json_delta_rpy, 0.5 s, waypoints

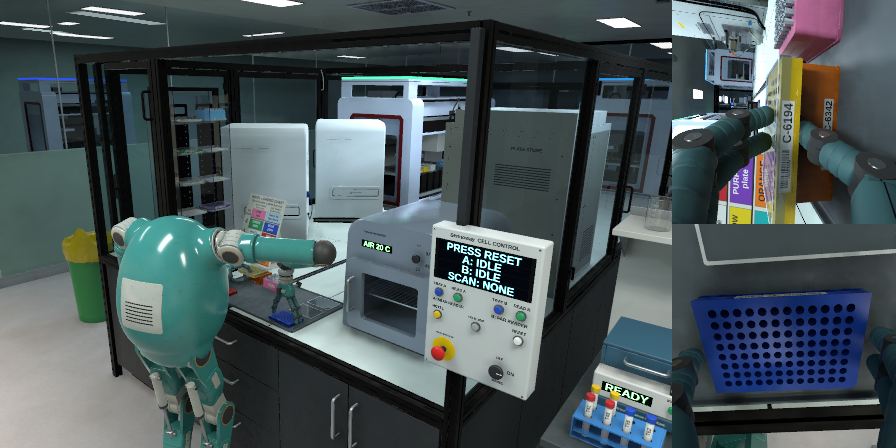R 246 -322 29, -2 1 -100, -34 -94 0, 126, tips 0 -73 146, 12 73 146, -12 74 146. L 538 33 57, 76 -63 -18, -18 7 -98, 15, tips 0 16 146, 12 -15 147, -12 -17 147. Base. Camera -1442 -1201 938, 90 35 -26, 37 -93 1

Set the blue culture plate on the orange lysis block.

{"right": {"position": {"x": 0.0, "y": 0.0, "z": -7.0}, "rotation": {"roll": 0.0, "pitch": -0.1, "yaw": 0.0}, "thumb": {"thumb_x": 0.0, "thumb_y": -3.1, "thumb_z": -1.2}, "index": {"index_x": 0.0, "index_y": 1.6, "index_z": -0.7}, "middle": {"middle_x": 0.0, "middle_y": 0.4, "middle_z": -0.7}}, "left": {"position": {"x": 0.1, "y": -0.1, "z": -0.1}, "rotation": {"roll": -0.1, "pitch": 0.1, "yaw": 0.0}, "grip": 0.00, "thumb": {"thumb_x": 0.0, "thumb_y": -19.5, "thumb_z": -9.4}, "index": {"index_x": 0.0, "index_y": 15.2, "index_z": -6.5}, "middle": {"middle_x": 0.0, "middle_y": 15.8, "middle_z": -6.9}}, "base": {"forward": 0.0, "left": -0.1, "turn_left": 0.0}}
